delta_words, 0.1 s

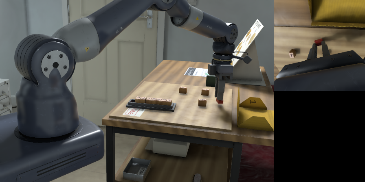R 302 358 1150, 0 100 0, 6 0 -100, 19. Base. Camera 405, 0 29 96, 100 -2 0

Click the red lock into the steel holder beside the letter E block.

R left 9 up 26 tipaway 0 close 19 B500500500
